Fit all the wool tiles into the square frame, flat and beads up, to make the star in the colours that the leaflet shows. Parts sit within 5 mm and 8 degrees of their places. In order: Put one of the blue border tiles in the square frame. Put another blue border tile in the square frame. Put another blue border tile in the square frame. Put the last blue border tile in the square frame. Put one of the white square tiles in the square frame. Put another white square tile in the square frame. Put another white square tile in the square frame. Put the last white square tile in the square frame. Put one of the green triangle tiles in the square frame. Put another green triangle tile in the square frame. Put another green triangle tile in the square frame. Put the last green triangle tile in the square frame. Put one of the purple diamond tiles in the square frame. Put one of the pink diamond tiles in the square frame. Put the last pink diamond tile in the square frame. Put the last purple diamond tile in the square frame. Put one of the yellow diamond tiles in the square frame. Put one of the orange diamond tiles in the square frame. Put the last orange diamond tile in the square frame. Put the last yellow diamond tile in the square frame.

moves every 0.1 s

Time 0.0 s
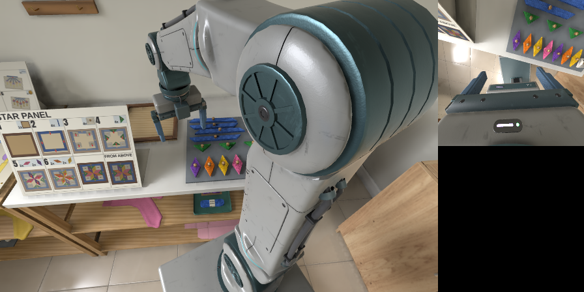C548 R476601352500600499591500542110e518518279

hold
R500498500
R500493500e500493500
R500486500e500485500
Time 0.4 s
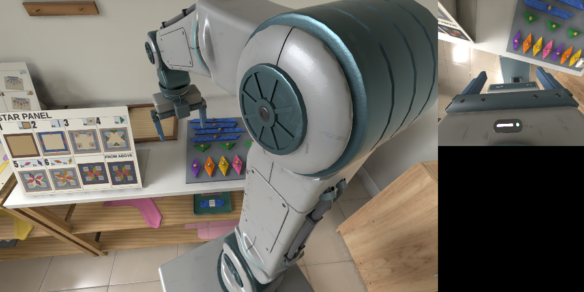C548 R476601352500600499591500542110e518519279

R500479500e500479500
R500475500e501478499
R500473500e501478499
R501476500e500479499
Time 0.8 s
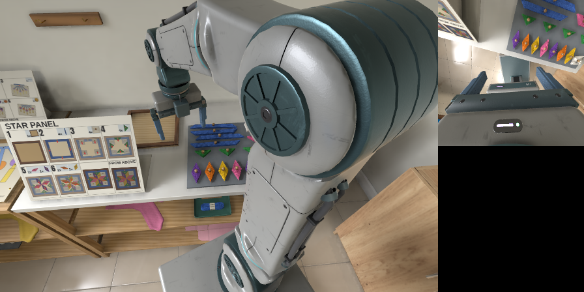C548 R476599352500600499591500542110e519519279

R500479500e500479500
R500480500e500479500
R500480500e500479500
R500480500e500479500
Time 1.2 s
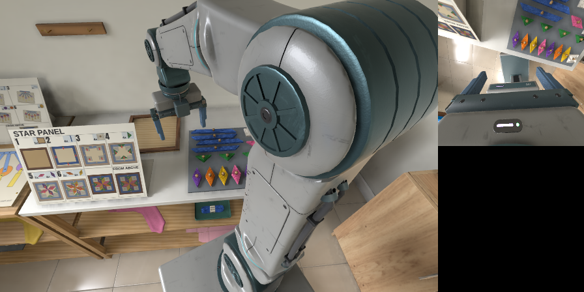C548 R476599352500600499591500542110e519519279

R500479500e500479500
R500478500e500479500
R500479500e500479500
R500481500e500479501
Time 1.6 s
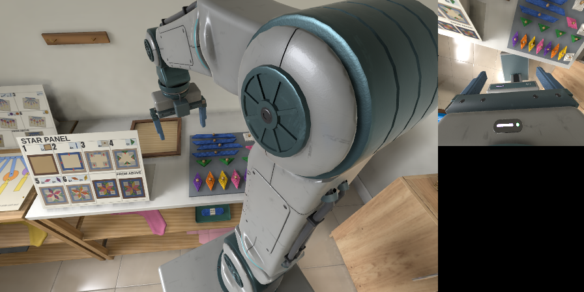C548 R476599352500600499591500542110e519519279

R500485500e499479502
R500492500e499486501
hold
hold
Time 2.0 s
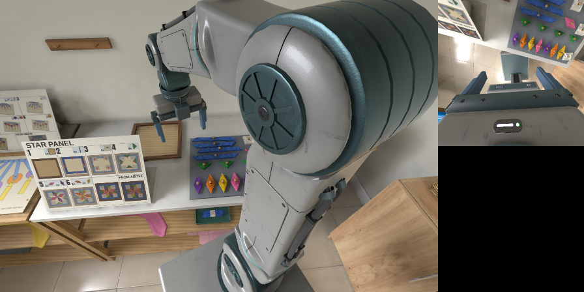C548 R476601352500600499591500542110e518518279

hold
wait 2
B500500502
B500500506
R500499500 B500500514
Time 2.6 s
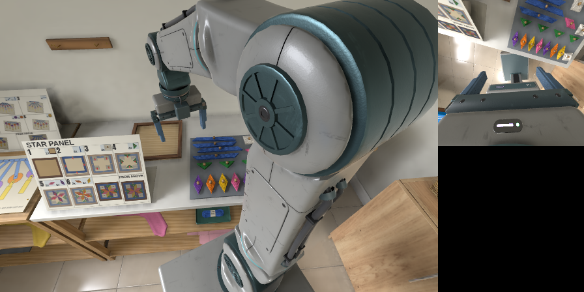C548 R476601352500600499591500542110e518518279

B500500522
B500500530
B500500537
B500500543
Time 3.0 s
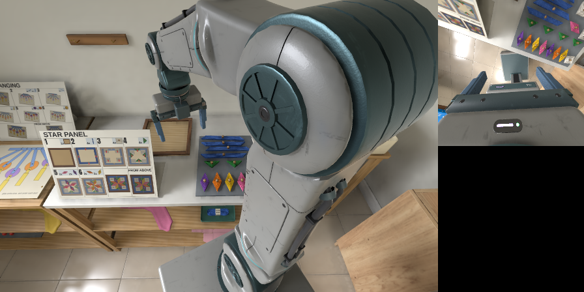C548 R476601352500600499591500542110e518518279

B500500549
R499500500 B500500555
B500500561
B500500566
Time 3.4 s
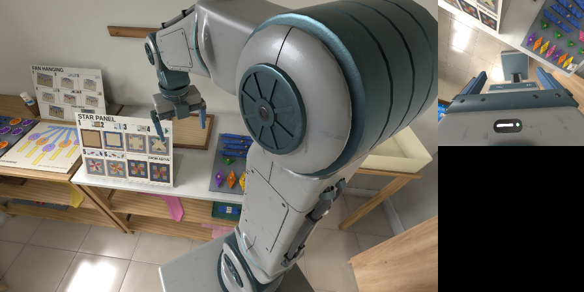C548 R476601352500600499591500542110e518518279

B500500570
B500500575
B500500578
R500500499 B500500582
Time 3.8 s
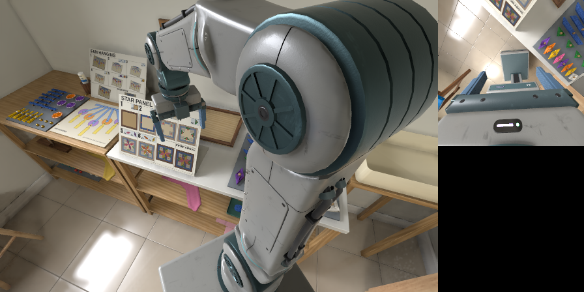C548 R475601352500600499591500542110e518518279

B500500584
B500500587
B500500588
B500500588
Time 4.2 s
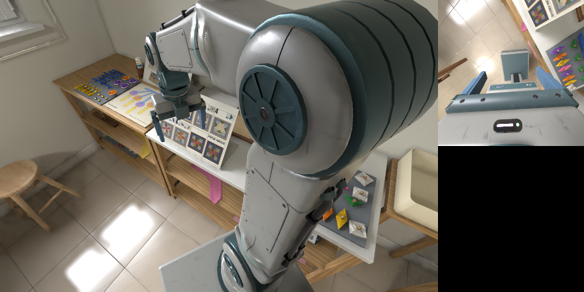C548 R475601351500600499591500542110e518518279

B500500588
B500500587
B500500586
B500500583
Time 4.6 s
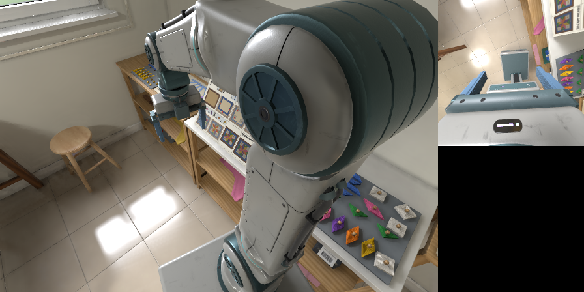C548 R475601351500600499591500542110e518518279

B500500581
B500500578
B500500574
B500500569
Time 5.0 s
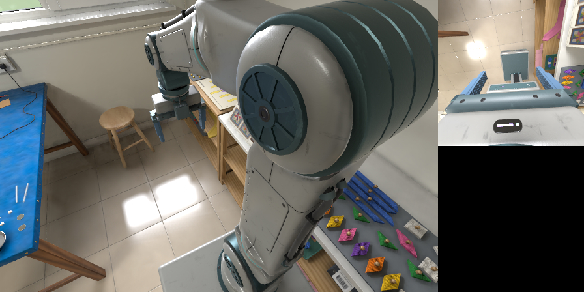C548 R475601351500600499591500542110e518518279

B500500564
B500500559
B500500553
B500500546
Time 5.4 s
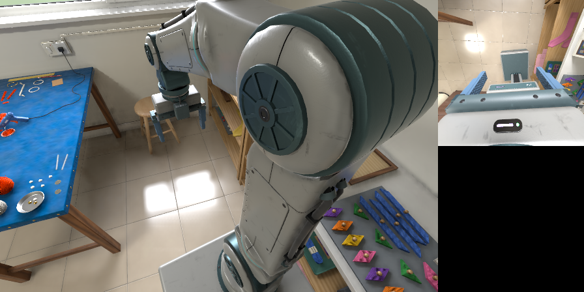C548 R475601351500600499591500542110e518518279

R501500501 B500500540
B500500533
B500500526
B500500518
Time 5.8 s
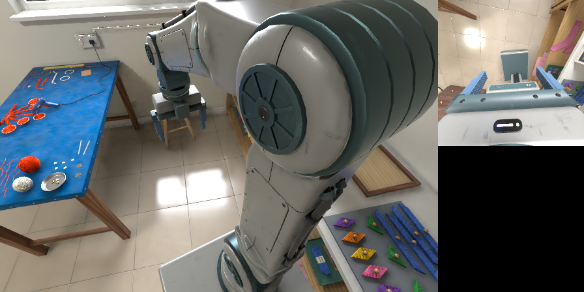C548 R476601352500600499591500542110e518518279

B500500511
R501500500 B501500505
B510500501
B525500499
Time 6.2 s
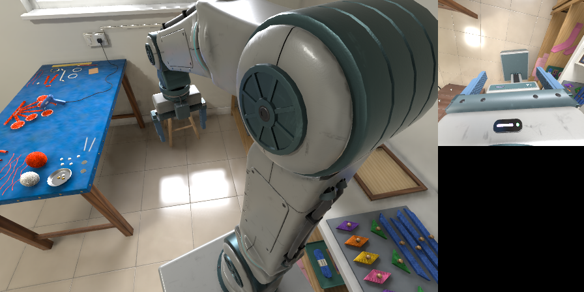C548 R476601352500600499591500542110e518518280

B541500499
R498501504 B551500499
B556500500
B555500500
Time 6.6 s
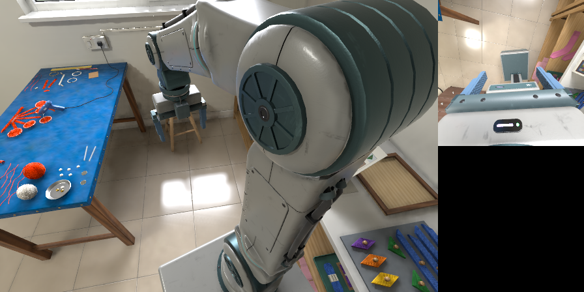C548 R476601352500600499591500542110e518518279

B548500500
B535500500
B519500500
hold
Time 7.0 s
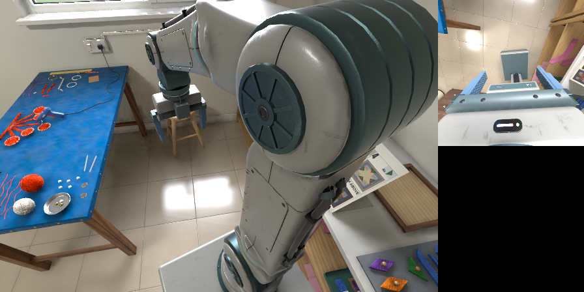C548 R476601352500600499591500542110e519518279

hold
hold
hold
hold
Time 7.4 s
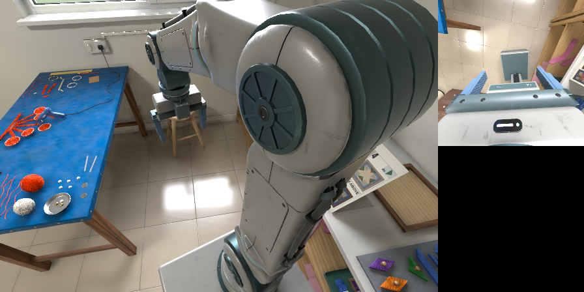C548 R476601352500600499591500542110e518518279

hold
hold
B501500497
B501500491
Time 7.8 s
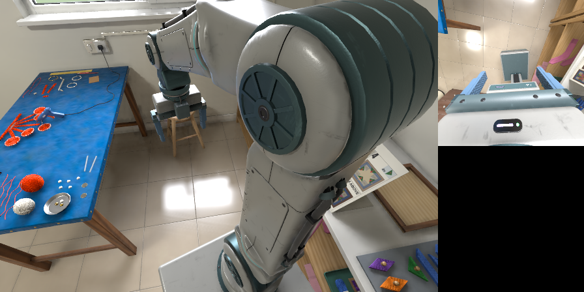C548 R476601352500600499591500542110e518518279

B502500484
B504500477
B505500472
B506500466
